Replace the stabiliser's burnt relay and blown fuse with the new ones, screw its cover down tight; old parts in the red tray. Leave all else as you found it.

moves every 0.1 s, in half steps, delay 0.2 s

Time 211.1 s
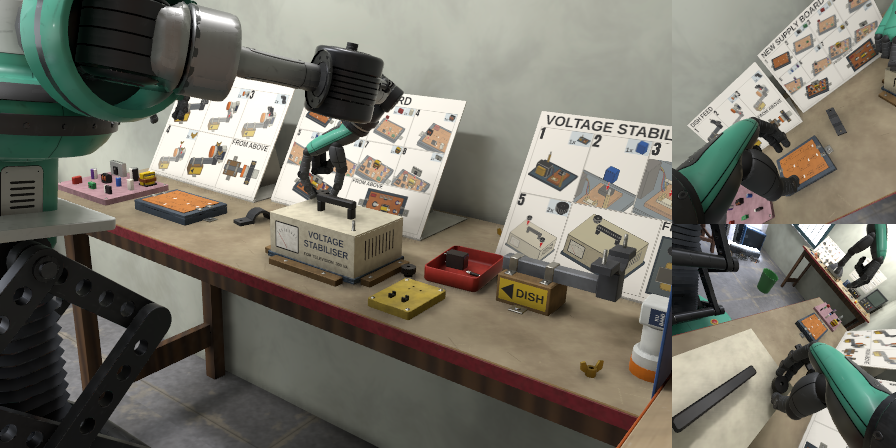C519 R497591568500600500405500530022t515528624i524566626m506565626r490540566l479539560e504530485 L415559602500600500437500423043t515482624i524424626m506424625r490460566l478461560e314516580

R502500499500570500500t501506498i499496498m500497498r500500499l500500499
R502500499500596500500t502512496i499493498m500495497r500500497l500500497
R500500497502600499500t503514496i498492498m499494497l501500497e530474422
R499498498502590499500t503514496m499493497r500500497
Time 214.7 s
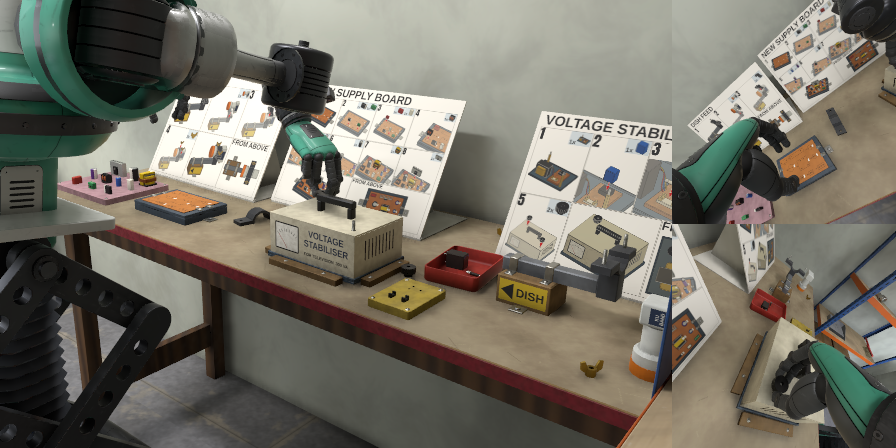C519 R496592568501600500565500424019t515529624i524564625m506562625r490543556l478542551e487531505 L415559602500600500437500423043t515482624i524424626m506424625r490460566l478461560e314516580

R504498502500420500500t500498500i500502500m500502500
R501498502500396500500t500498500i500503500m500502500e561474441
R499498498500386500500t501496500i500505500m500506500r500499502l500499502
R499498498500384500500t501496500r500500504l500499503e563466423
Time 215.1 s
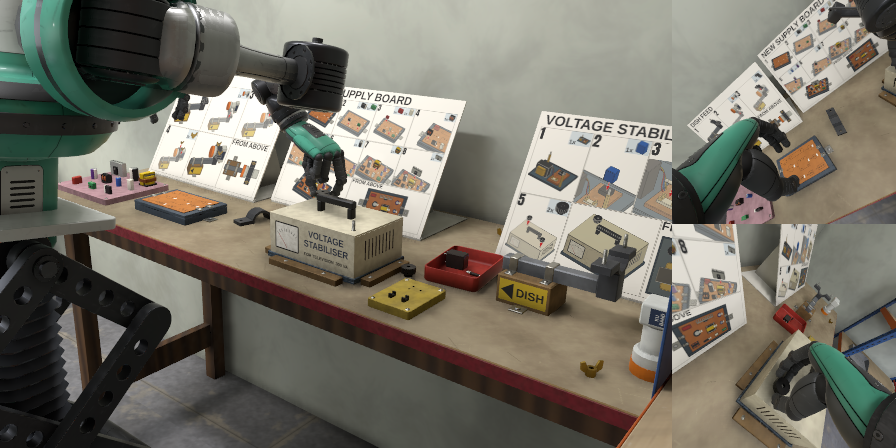C519 R497592568500600500590500457024t514526624i524566626m505565625r490543556l478542551e493529500 L415559602500600500437500423043t515482624i524424626m506424625r490460566l478461560e314516580

R499500498500384500500t501498500m501504500r500499503
R499500498500384500500r500498506l501499505
R499498498500384500500l501499504e542476411
R502498499500384500500r500500503l501499504
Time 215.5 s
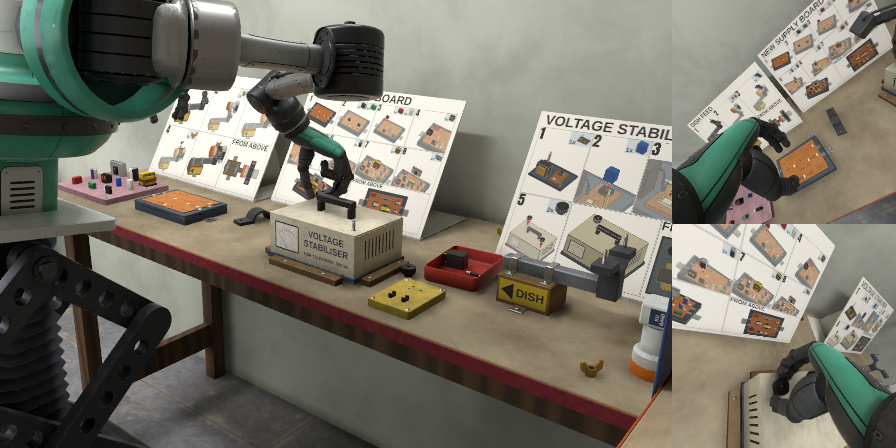C519 R497592568500600499593500537032t515523624i524570626m506570625r490542559l478541554e505523485 L415559602500600500437500423043t515482624i524424626m506424625r490460566l478461560e314516580

R502498499501390502500r500500502l500500502e523476432
R502500499501398502500r500500502e514470454
R503500500501410502500l500500501
R504500502501422502500
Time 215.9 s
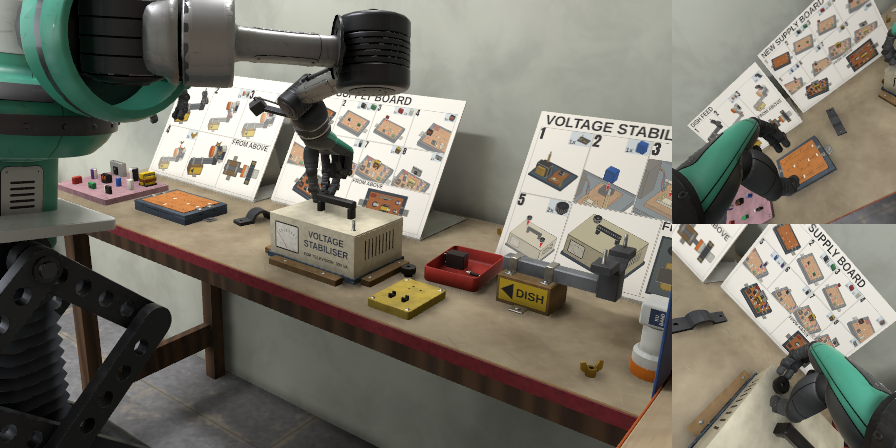C519 R496592567500600499538501592032t515523624i524570626m506570625r490541564l479539559e512519469 L415559602500600500437500423043t515482624i524424626m506424625r490460566l478461560e314516580

R504500502501428502500
R504498502501430502500
R502496503498430501500e495538511
R500498503498426501500r500500501e490560517
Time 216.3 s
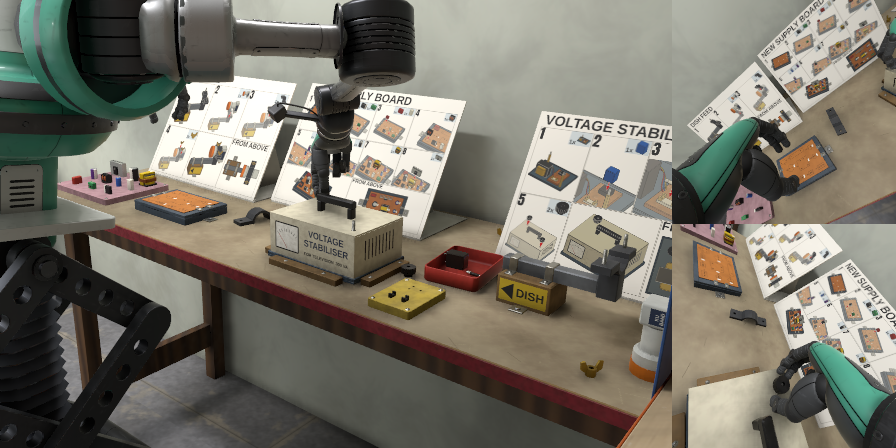C519 R497592567501600499483501599032t515523624i524570626m506570625r490541565l479539559e513515466 L415559602500600500437500423043t515482624i524424626m506424625r490460566l478461560e314515580

R500498503501420502500e484568529
R503500500501406502500
R502500499500398500500
R498500501500410500500
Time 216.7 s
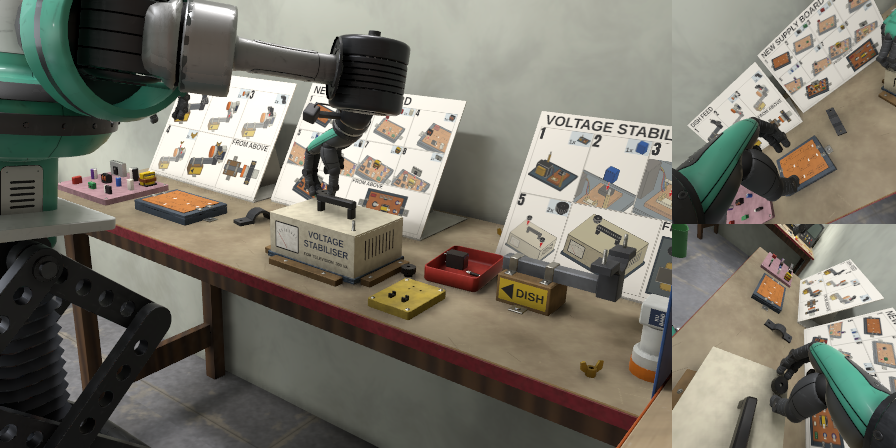C519 R497591568500600500435500576032t515523624i524570626m506570625r490541566l479539560e511525469 L415559602500600500437500423043t515482624i524424626m506424625r490460566l478461560e314516580

R498500501500432500500
R499500498498464501500
hold
R502498499499498498500
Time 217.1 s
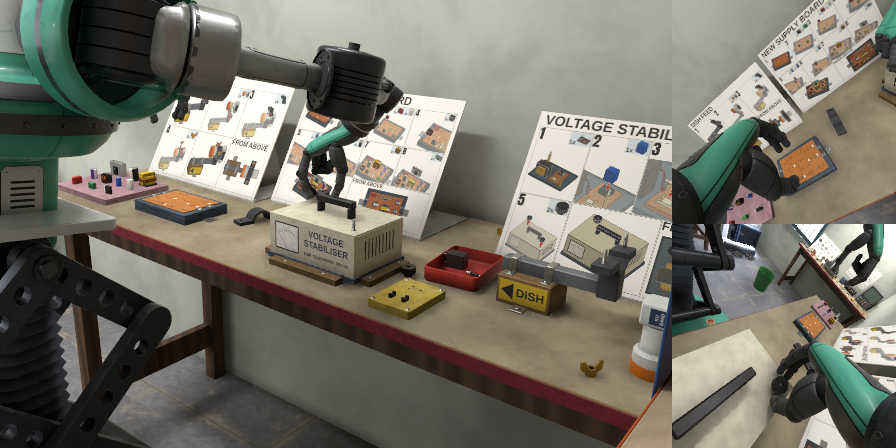C519 R497592568500600500404500529032t515523624i524570626m506570625r490541566l479539560e504530484 L415559602500600500437500423043t515482624i524424626m506424625r490460566l478461560e314516580

hold
hold
R500500500500502500500t500503500i500496500m500496500
R500500500500506500500t500505500i500494500m500495500
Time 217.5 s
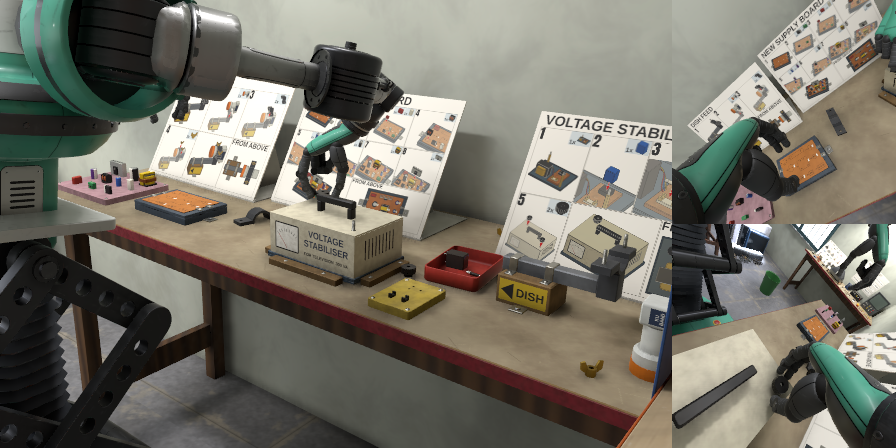C519 R497591568500600500404500527032t515523624i524570626m506570625r490541566l479539560e503530486 L415559602500600500437500423043t515482624i524424626m506424625r490460566l478461560e314516580

R500500500500508500500m500495500
R500500500500512500500t500504500i500494500m500495500
R500500500500522500500t500504500i500494500m500495500
R500500500500538500500t500499500i500499500m500495500e521494460
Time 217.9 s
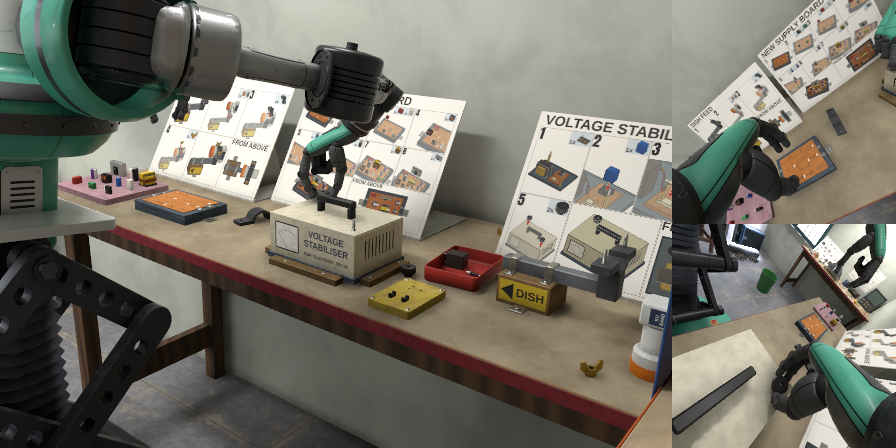C519 R497591568500600500405500531023t515527624i524565626m506565625r490541566l479539560e504530485 L415559602500600500437500423043t515482624i524424626m506424625r490460566l478461560e314516580

R502502499500570497500t500503499i499497499m500498499
R503502498500596497500t501510497i499495498m500497498r500500498l500500498
R502500496502600499500t502515496i499492497m499496497r500500497e530474422
R500498497503592500500t503515496i499491497m499494497l501500497
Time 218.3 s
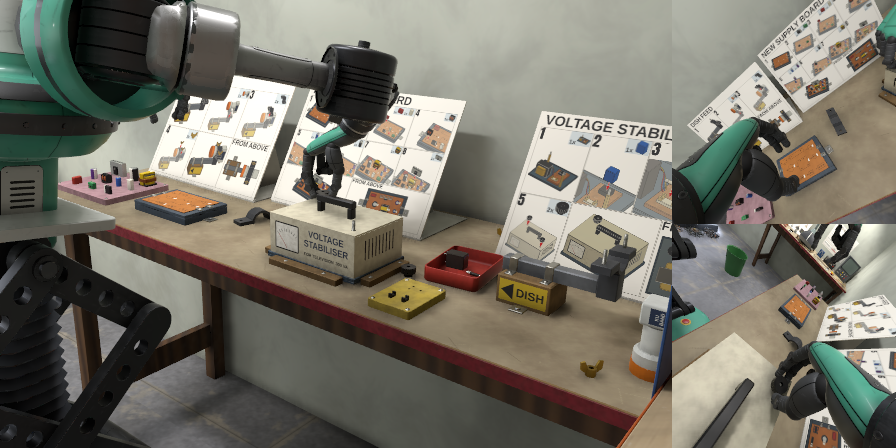C519 R497592568501600499422501563020t514527624i524563626m507562626r490541566l479539559e508529478 L415559602500600500437500423043t515482624i524424626m506424625r490460566l478461560e314516580

R500498500503584500500t503513497r500500497
R500498500501580502500r500500497l501501498
R498498501500576500500l501500498
R498498501500578500500t504513496r500500497l500500498
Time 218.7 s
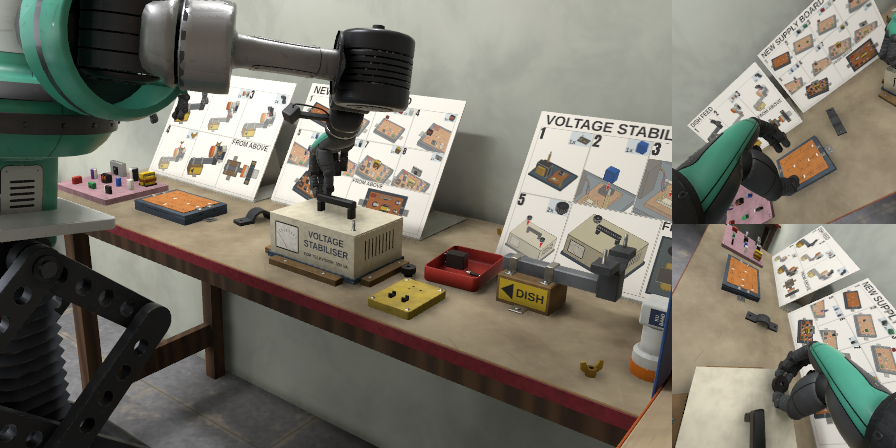C519 R497592568500600499475501597018t514529624i525563625m506562625r490541563l479539556e513523465 L415559602500600500437500423043t515482624i524424626m506424625r490460566l478461560e314515580

R498498501502586499500
R500498500503594500500i498492498m500495498r500500497l500500498
R498496501502604499500
R500496503502612499500r500501498l500501498
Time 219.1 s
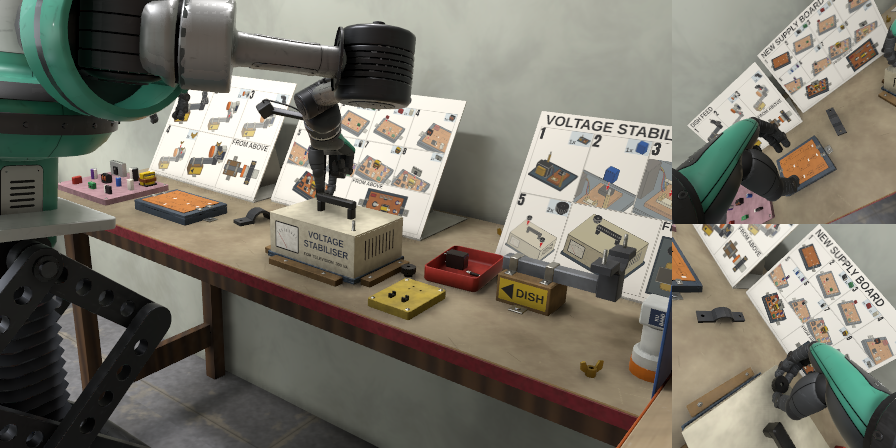C519 R497592567500600499532501595018t514529624i525562625m506562625r490540560l479540554e513522465 L415559602500600500437500423043t515482624i524424626m506424625r490460566l478461560e314515580

R500496503500618500500e467524585
R500496503500620500500
R500496503499620498500t504515496r499501499l500501499e446522597
R500496503497620500500
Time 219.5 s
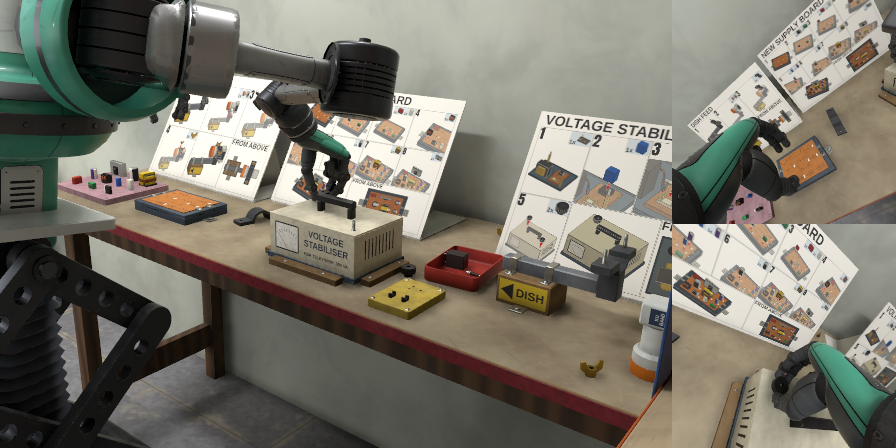C519 R497592567499600500589501545018t514528624i524562626m506561625r490541557l479541552e509528476 L415559602500600500437500423043t515482624i524424626m506424625r490460566l478461560e314516581

R500496503497620500500e432518588
R498498501498618501500t506515496r500501499e433494585
R498498501497604500500e441476572
R498496501498582501500
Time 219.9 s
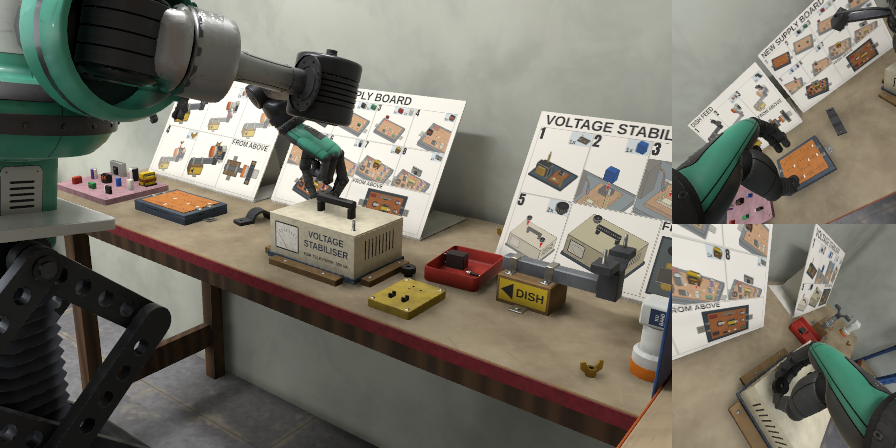C519 R497592568500600501593500464018t513528624i524561625m506561625r490542557l478541551e497533494 L415559602500600500437500423043t515482624i524424626m506424625r490460566l478461560e314516580

R500496500498552501500
R501498502498524501500
Rt507514496
hold
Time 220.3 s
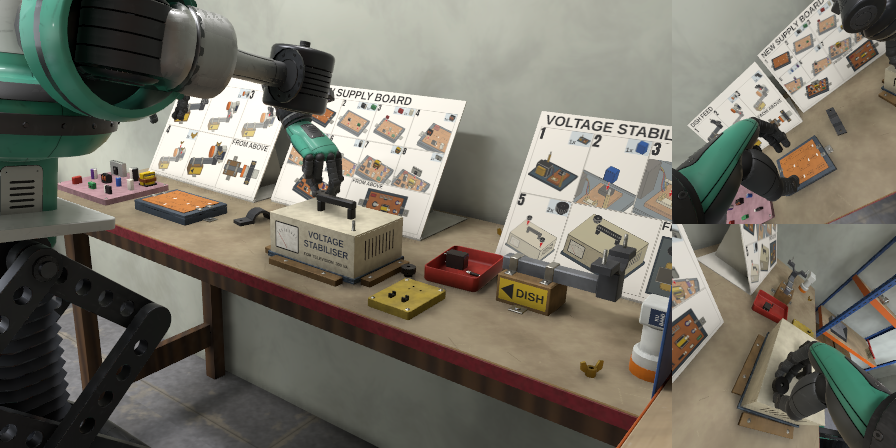C519 R497592568501600500564500424018t513529624i524562626m506562625r490543556l478542551e488531504 L415559602500600500437500423043t515482624i524424626m506424625r490460566l478461560e314516580

R500500500500500500500
hold
hold
hold
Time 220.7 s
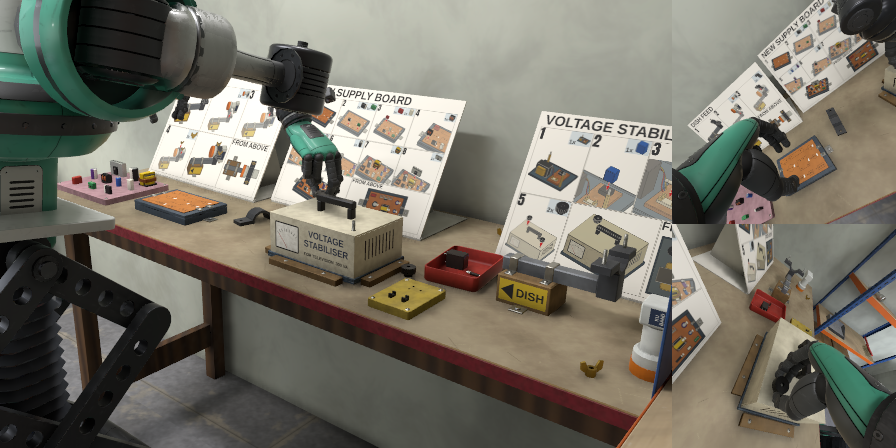C519 R497592568501600500564499423018t514529624i524562626m506562625r490543556l478542551e487531505 L415559602500600500437500423043t515482624i524424626m506424625r490460566l478461560e314516580

hold
R501498502500496503500t504508498i499495498m500497499
R501496502500490503500t500501500i500499500m500499500
R501496502500474503500t500499500i500501500m500501500
R501496502500452503500t500498500i500501500m500502500
R501498502498422501500t500498500i500502500m500502500
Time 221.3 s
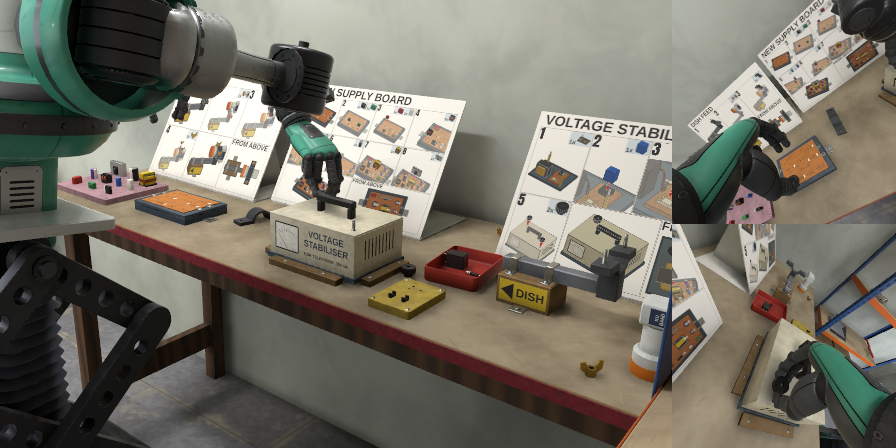C519 R497592568501600500566499425019t514528624i524563626m506562625r490543556l478542551e487531505 L415559602500600500437500423043t515482624i524424626m506424625r490460566l478461560e314516580

R500500500500398500500t500498500i500503500m500502500e561474441
R499500498500386500500t501496500i500507500m500505500r500498502l500499502
R499498496500382500500t501497500i500505500m501505500r500498506l500499503
R499500498500382500500t501499500r500500505l501497504e557470415
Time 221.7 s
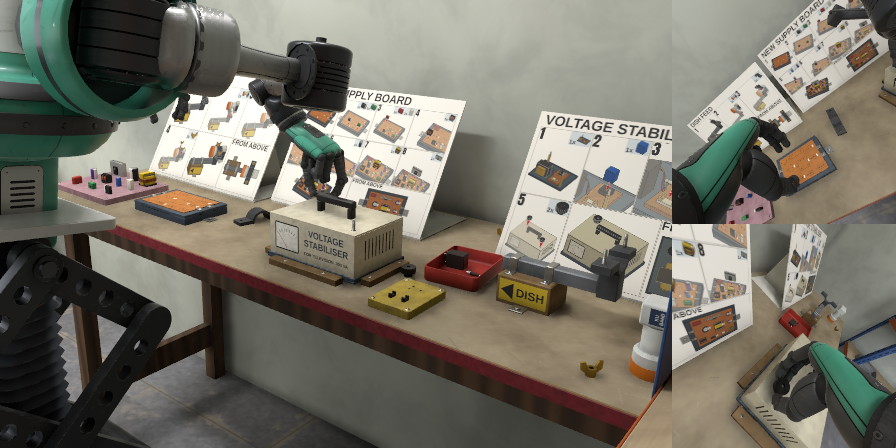C519 R497592568500600500594500466024t514526624i524565626m506565625r490543556l478542551e496528497 L415559602500600500437500423043t515482624i524424626m506424625r490460566l478461560e314516580

R499500498500384500500r500500503l501499505
R500498500498384501500r500500502
R502500499498384501500r500500502l500500503e532478418
R502500499500390500500r500500502
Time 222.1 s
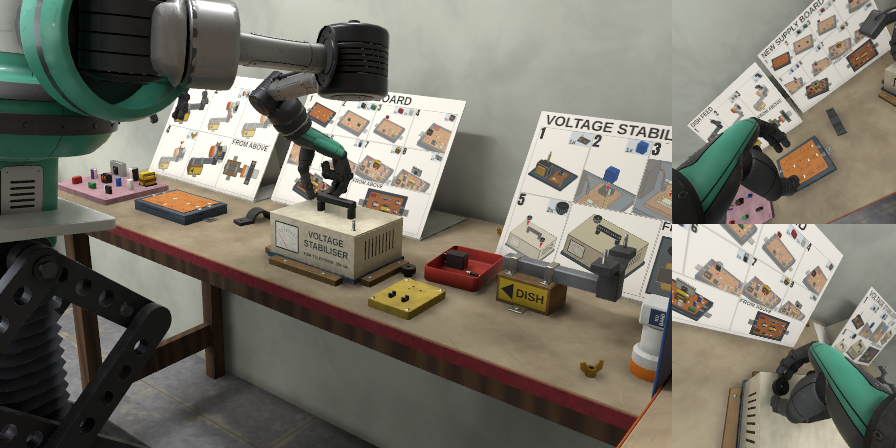C519 R497592568500600500589500546031t515524624i524570626m507570625r490541561l479539556e508522480 L415559602500600500437500423043t515482624i524424626m506424625r490460566l478461560e314516580

R502500499501398502500r500500502l500500502e515470455
R502500499501410502500r500500502
R504498502501422502500
R501498502500430503500r500499501
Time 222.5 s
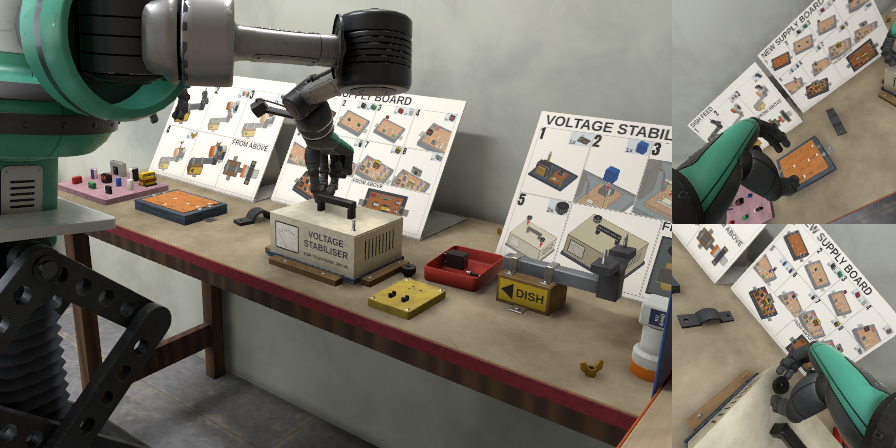C519 R496592567501600498530501595031t515524624i524570626m507570625r490541564l478539559e513517467 L415559602500600500437500423043t515482624i524424626m506424625r490460566l478461560e314516580

R502498503500432503500r500499501
R502498503501428502500
R501500502501426502500e490562517
R501498502501420502500e484570529
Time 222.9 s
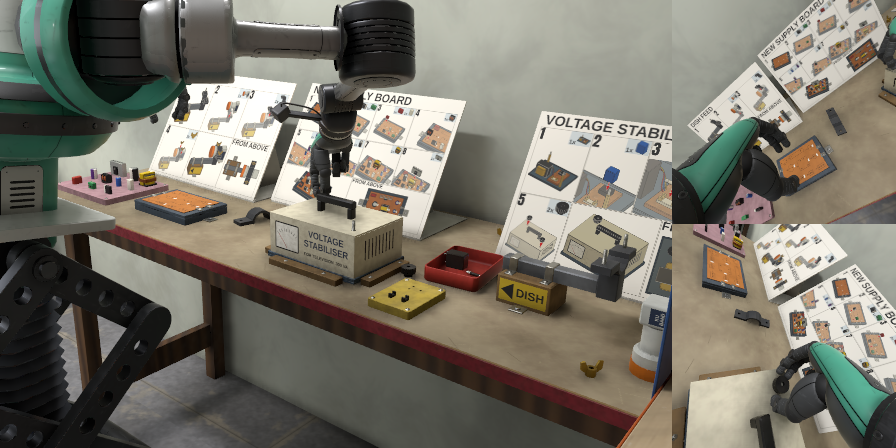C519 R497592568501600499478501598031t515524624i524570626m507570625r490540565l478539560e513516466 L415559602500600500437500423043t515482624i524424626m506424625r490460566l478461560e314516580

R502500499498406501500
R500500500500396500500
R497498502501410502500
R498498501500434500500
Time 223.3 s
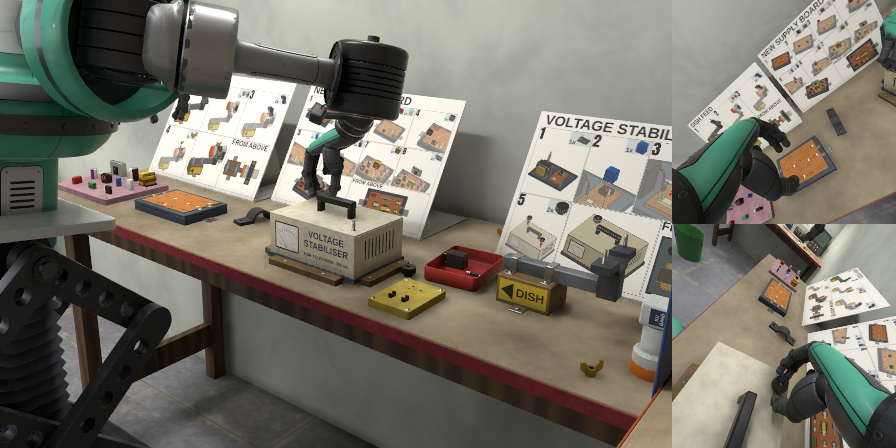C519 R497592568501600499428501570031t515524624i524570626m507570625r490540566l478539560e510528473 L415559602500600500437500423043t515482624i524424626m506424625r490460566l478461560e314516581

R500498500499464498500
hold
hold
hold
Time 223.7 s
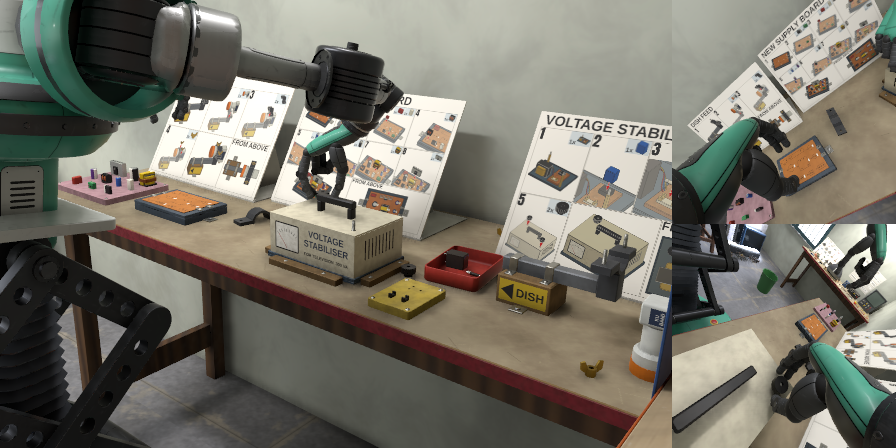C519 R497592568500600500404500528031t515524624i524570626m507570625r490540566l478539560e504530486 L415559602500600500437500423043t515482624i524424626m506424625r490460566l478461560e314516581

R500500500500502500500t500502501i499495500m500496500
R500500500500504500500t500504501i499493500m500495500
R500500500500508500500t500504500i500493499m500495500
R500500500500512500500t500506500i500493500m500495500
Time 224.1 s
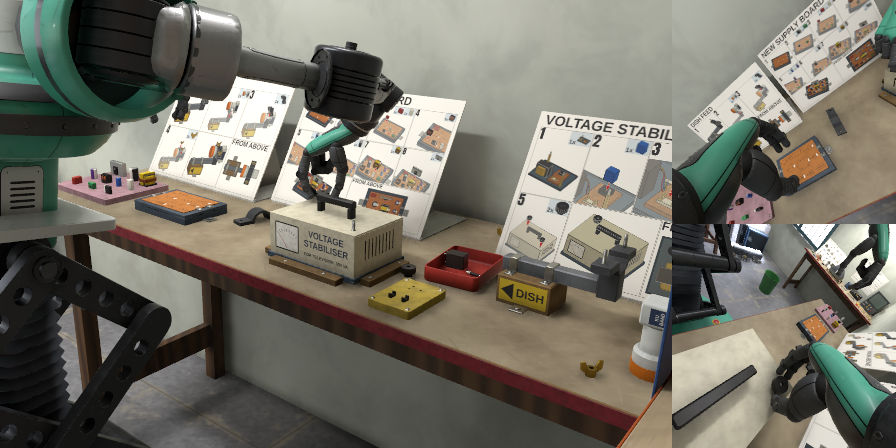C519 R497592568500600500404500528028t515525625i524568626m507568625r490540566l478539560e503530486 L415559602500600500437500423043t515482624i524424626m506424625r490460566l478461560e314516581

R502500499500522500500t500506500i500498500m500495500
R502500499500538500500t500501500m500495500e519494462
R502502499500570500500t501503499i499495499m500499499
R502502499500596500500t502509497i499492498m499497498r500500499l501500499
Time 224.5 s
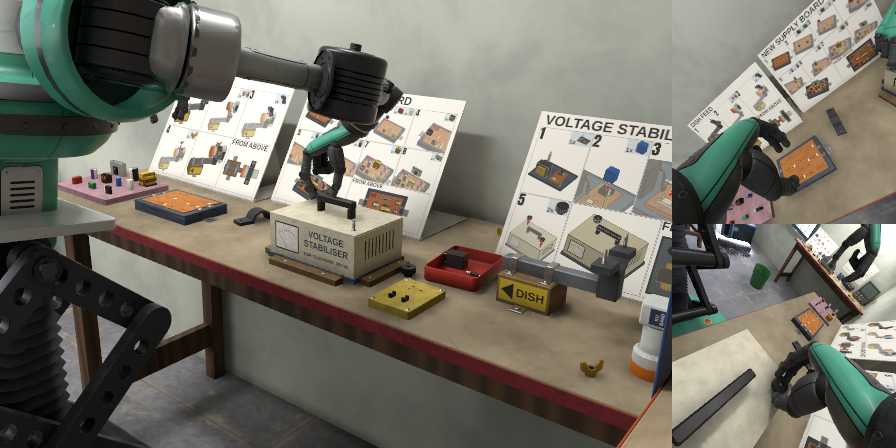C519 R497592568500600500408500539020t514528625i524564626m507563626r490540566l478539560e505530483 L415559602500600500437500423043t515482624i524424626m506424625r490460566l478461560e314516580

R502502499502600499500t502515496i499490497m499495497r500500497l501500497e531476424
R502500499502592499500t502517495i498489496m499493497
R500500500502584499500i498490497r500500497
R499500498501580502500r500500497l501500498
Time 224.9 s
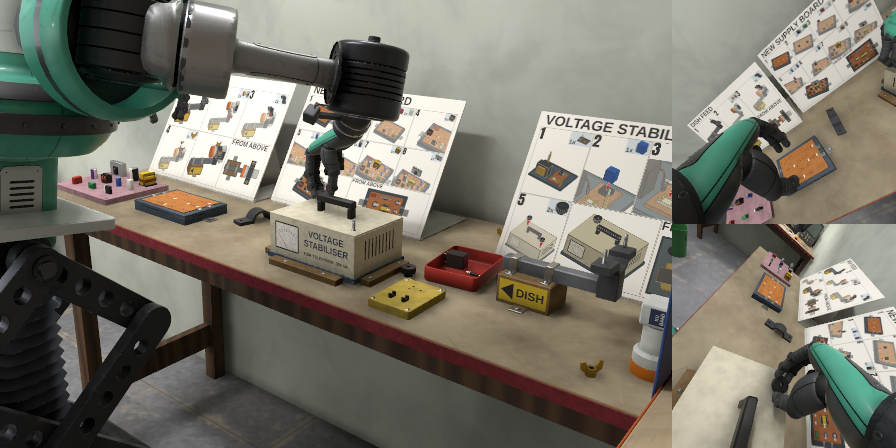C519 R497592568501600499448501586018t514529624i525562626m506562625r490540564l479539558e511527469 L415559602500600500437500423043t515482624i524424626m506424625r490460566l478461560e314516580

R499500498501576502500i498490497m500494498l501500498
R500500500500578500500r500500497l500500498
R498500501500586500500r500500497l500500498
R498498501502594499500
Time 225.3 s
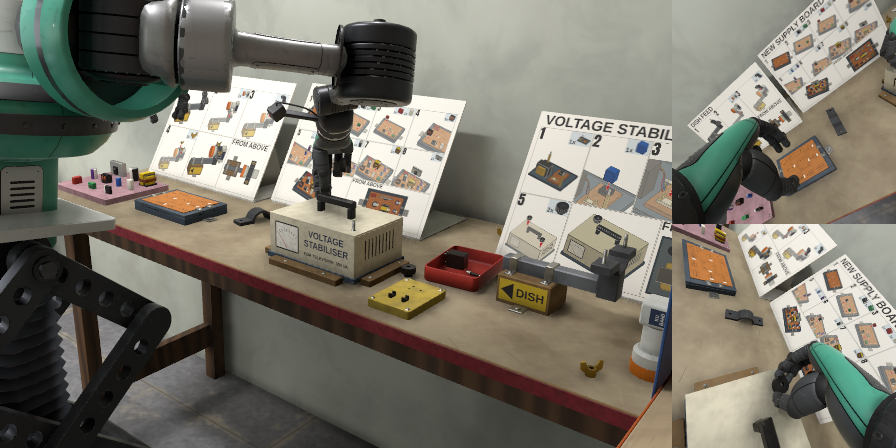C519 R497592568500600499501501600017t514530624i525562626m506562625r490540561l479539555e513522464 L415559602500600500437500423043t515482624i524424626m506424625r490460566l478461560e314516580

R498498501502604499500t504516496r500501498l500501498
R500498503500612500500
R500498503500618500500e466524586
R498498501500620500500r499501499l500501499
